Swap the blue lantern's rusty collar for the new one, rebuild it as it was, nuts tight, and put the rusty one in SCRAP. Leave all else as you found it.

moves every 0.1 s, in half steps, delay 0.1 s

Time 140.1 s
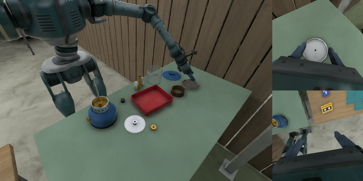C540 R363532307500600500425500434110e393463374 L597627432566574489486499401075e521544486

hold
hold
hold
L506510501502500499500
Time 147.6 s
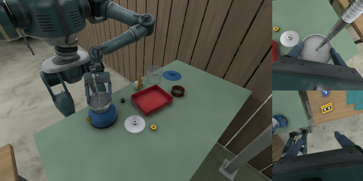C540 R363532307500600500425500434110e393463374 L459610359508574434401500488088e514548436

L498500501500502500490
hold
hold
L502500499
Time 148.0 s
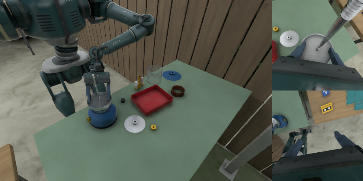C540 R363533307500600500425500434110e393463374 L459610359508574434401500488078e514548436

L501492502500498500497
L500480510
L496468525
L497464545
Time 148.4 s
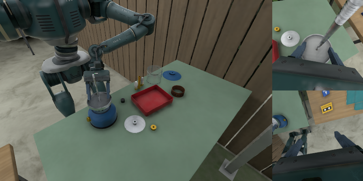C540 R363533307500600500425500434110e393463374 L459607360508574434401500488075e514547436

L509468556500498500471e521476537
L536478551500490500500
L572486539500480500500
L604492529500468500500
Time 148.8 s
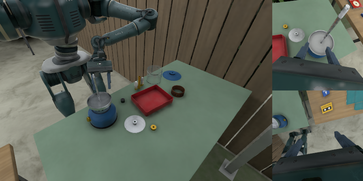C540 R363532307500600500425500434110e393463374 L463601371511574434401500483053e518543444

L625496516500458500500e518482567
L630502497500452500500e511482542
L629508475500450500500
L623516457500446500500
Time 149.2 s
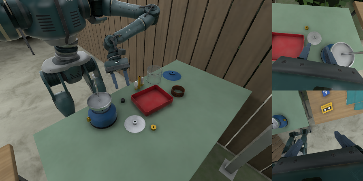C540 R363532307500600500425500434110e393463374 L486601373528574439409499458046e522540457

L611526444502444499500
L598536431502444499500e478522421
L582548423500446500500e467528407
L569562418500450500500e453540398
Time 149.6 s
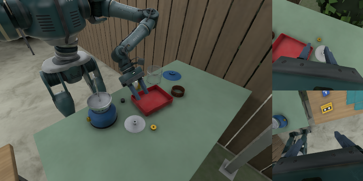C540 R363532307500600500425500434110e393463374 L513607360551575458437500422046e520543449

L550576427500456500500e442552403
L533588440499462498500e433558411
L517584460499472498500
L504562479500484500500
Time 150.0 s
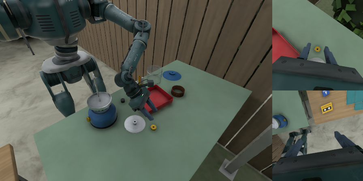C540 R363533307500600500425500434110e393463374 L523623346562575476464500407046e508553429

L498538491500492500500
hold
L499504498
hold
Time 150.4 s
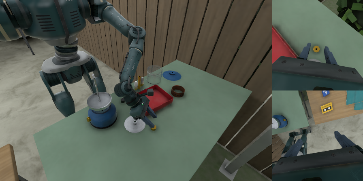C540 R363532307500600500425500434110e393463374 L523630345563575480470500405046e502559423

hold
L504510499
L509522496
L509538496
L505548496
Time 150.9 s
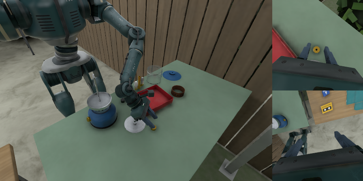C540 R363532307500600500425500434110e393463374 L524631345563575480469500405046e501560423

L502542499
L500526500499500498473
L500512500
hold
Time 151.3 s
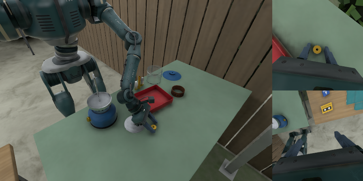C540 R363533307500600500425500434110e393463374 L525640344563575480470500405046e497564421

L500500500
hold
hold
L500498500500500500493
L500486500
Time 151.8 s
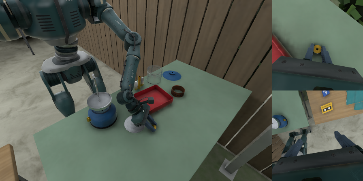C540 R363533307500600500425500434110e393463374 L525641344564574479470500405025e497565421

L500466500
L498432501e532460509
L496404501500496500500e537444509
L490384503500494500500e537438509
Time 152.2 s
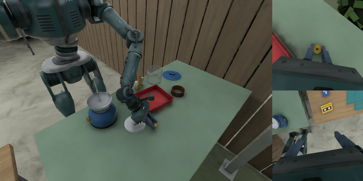C540 R363532307500600500425500434110e393463374 L525634344564574479469499405025e500561423

L480380507501492502504e529442506
L472376509500490500500e522442503
L463376511500490500500e516444501
L451384515500490500500e508448494
